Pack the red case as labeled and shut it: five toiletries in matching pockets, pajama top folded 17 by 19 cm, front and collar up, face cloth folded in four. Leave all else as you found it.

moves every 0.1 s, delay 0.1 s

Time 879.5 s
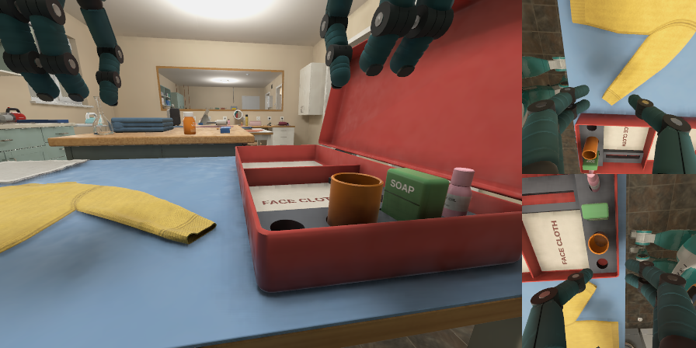C515 R521487296500600500514500401046t500468645i512531647m488531647e594425286 L458490307500600500486500599055t500537645i512464647m488465646e391438274 E492515

L499500500 B501509500
B501512500
B502514500
B502516500
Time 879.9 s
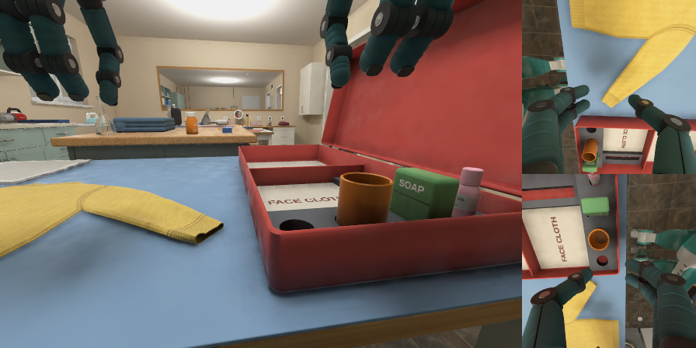C515 R521487296500600500514500401046t500468645i512531647m488531647e595425286 L458490307500600500486500599055t500537645i512464647m488465646e391438274 E492515

B503519500
B503522500
B503525500
B503527500
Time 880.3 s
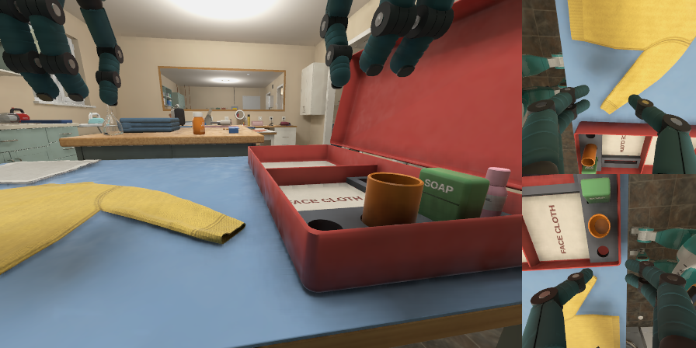C515 R521487296500600500514500401046t500468645i512531647m488531647e593425286 L458490307500600500486500599055t500537645i512464647m488465646e390438274 E492515

B504529500
B504531500
B504532500
B504534500
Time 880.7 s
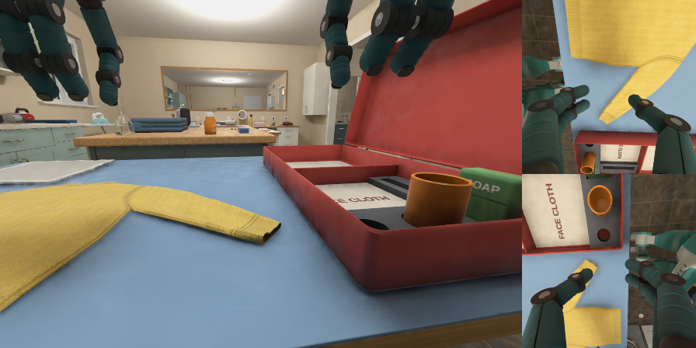C515 R521487296500600500514500401046t500468645i512531647m488531647e593425286 L458490307500600500486500599055t500537645i512464647m488465646e389438274 E492515

B505536500
B505537500
B505538500
B505539500
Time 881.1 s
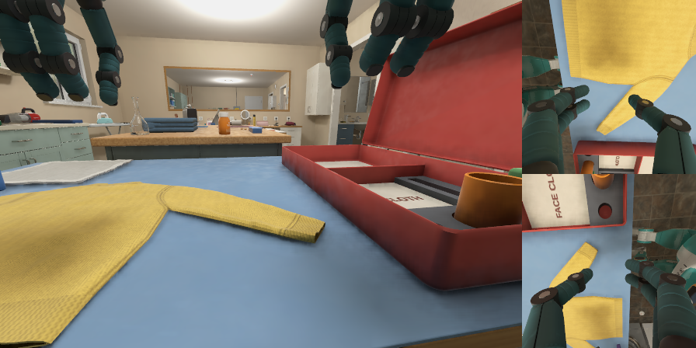C515 R521487296500600500514500401046t500468645i512531647m488531647e595425286 L458490307500600500486500599055t500537645i512464647m488465646e391438274 E492515

B505539500
B505539500
B505539500
B505540499
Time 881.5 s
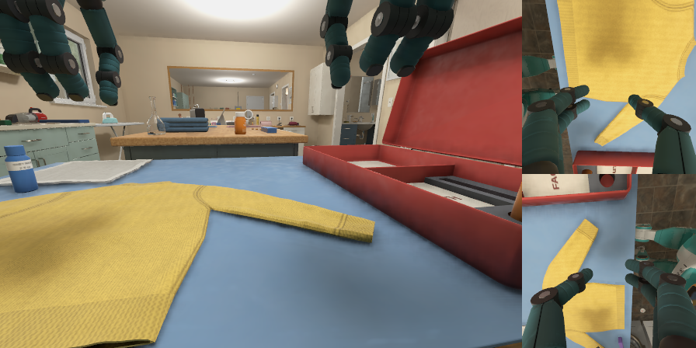C515 R521487296500600500514500401046t500468645i512531647m488531647e593425286 L458490307500600500486500599055t500537645i512464647m488465646e389438274 E492515

B505540499
B505539500
B505537501
B505536500
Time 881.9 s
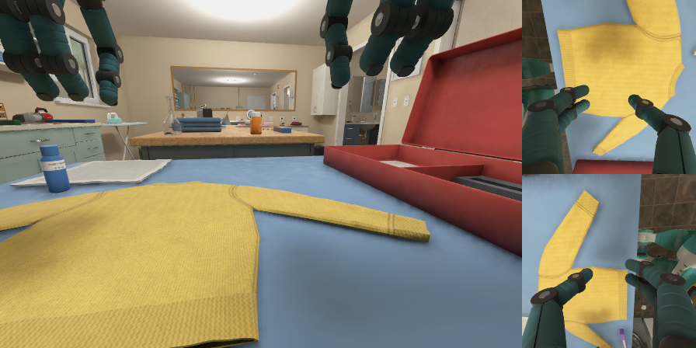C515 R521487296500600500514500401046t500468645i512531647m488531647e593425286 L458490307500600500486500599055t500537645i512464647m488465646e389438274 E492515

B504535500
B504534500
B504533500
B504531500
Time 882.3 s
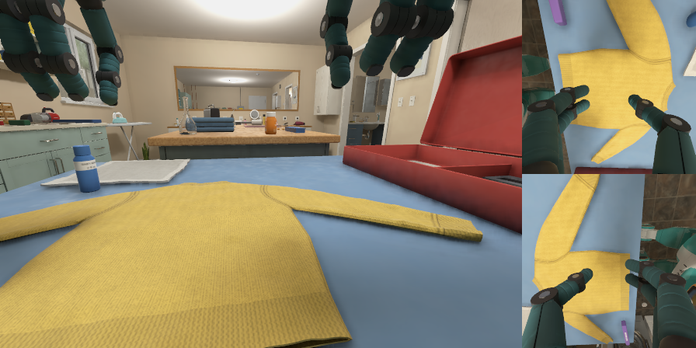C515 R521487296500600500514500401046t500468645i512531647m488531647e593425286 L458490307500600500486500599055t500537645i512464647m488465646e390438274 E492515

B504529500
B504526500
B503524500
B503522500
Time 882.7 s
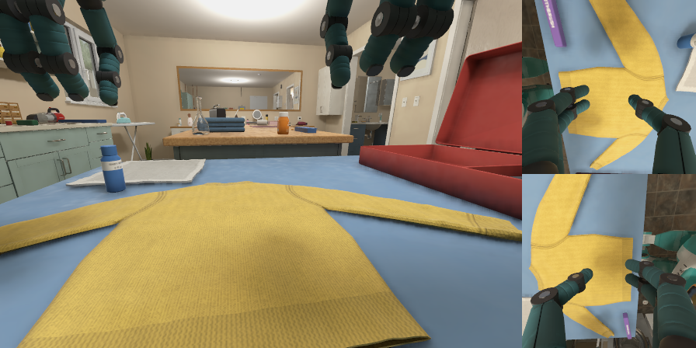C515 R521487296500600500514500401046t500468645i512531647m488531647e594425286 L458490307500600500486500599055t500537645i512464647m488465646e390438274 E492515

B502519500
B502516500
B502513500
B502511500
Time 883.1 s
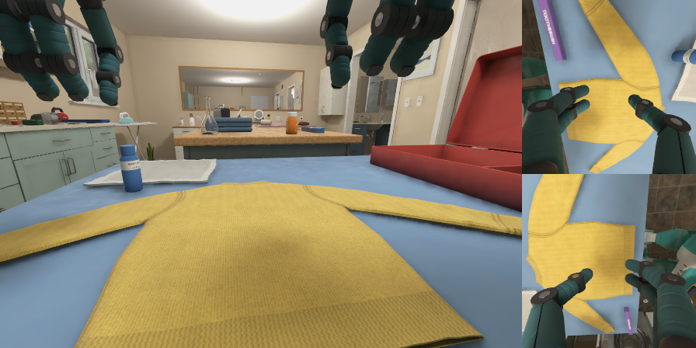C515 R521487296500600500514500401046t500468645i512531647m488531647e594425286 L458490307500600500486500599055t500537645i512464647m488465646e391438274 E492515

B501508500
B500505500
hold
hold
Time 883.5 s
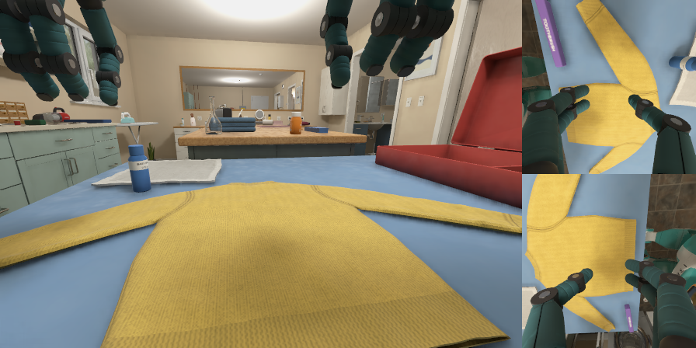C515 R521487296500600500514500401046t500468645i512531647m488531647e595425286 L458490307500600500486500599055t500537645i512464647m488465646e391438274 E492515

hold
hold
hold
L499500502
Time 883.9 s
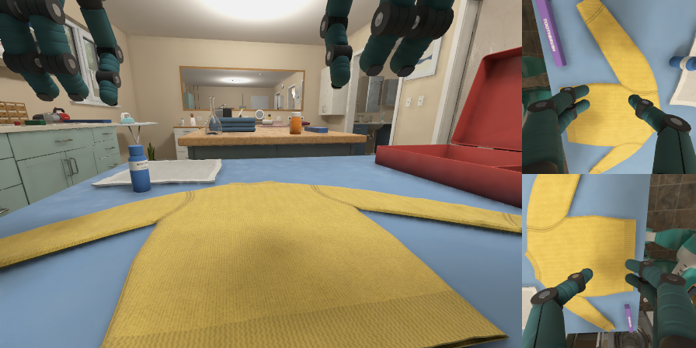C515 R521487296500600500514500401046t500468645i512531647m488531647e595425286 L458490307500600500486500599055t500537645i512464647m488465646e391438274 E492515

L498501506
L495502511
L492503517
L489503523
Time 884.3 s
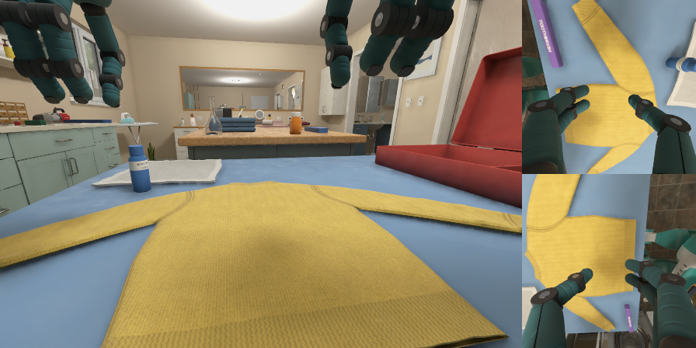C515 R521487296500600500514500401046t500468645i512531647m488531647e595425286 L456490312500600500486500599055t500537645i512464647m488465646e391439275 E492515

L488504528
L487504530
L486504530
L486504530
